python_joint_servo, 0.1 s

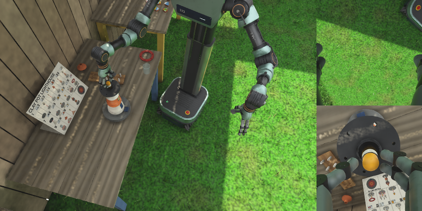R joints 50 5 55 4 -102 -6, 658 -274 342, 4 2 -100, 100 6 4, 34, tips 0 -26 145, 12 25 147, -12 24 146. L joints 15 50 88 51 -103 33, 467 511 338, 1 -1 -100, -83 -56 0, 126, tips 0 79 143, 12 -78 144, -12 -78 144. Torso joints 881. Base. Camera 1168 414 1444, -42 -26 -87, -54 84 0
right.servo_j([0.865, 0.080, 0.962, 0.076, -1.784, -0.101])
right.gripper.move(0.034)
right.move_thumb(0.000, -0.026, 0.145)
right.move_index(0.012, 0.025, 0.147)
right.move_middle(-0.012, 0.024, 0.146)
left.servo_j([0.254, 0.875, 1.543, 0.882, -1.798, 0.576])
left.gripper.move(0.126)
left.move_thumb(0.000, 0.079, 0.143)
left.move_index(0.012, -0.078, 0.144)
left.move_middle(-0.012, -0.078, 0.144)
torso.move(0.881)
base.move(0.000, 0.000, 0.000)

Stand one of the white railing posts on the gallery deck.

right.servo_j([0.879, 0.081, 0.991, 0.077, -1.827, -0.099])
right.gripper.move(0.032)
right.move_thumb(0.000, -0.024, 0.145)
right.move_index(0.012, 0.023, 0.147)
right.move_middle(-0.012, 0.022, 0.146)
left.move_thumb(0.000, 0.080, 0.143)
left.move_index(0.012, -0.078, 0.145)
left.move_middle(-0.012, -0.077, 0.145)
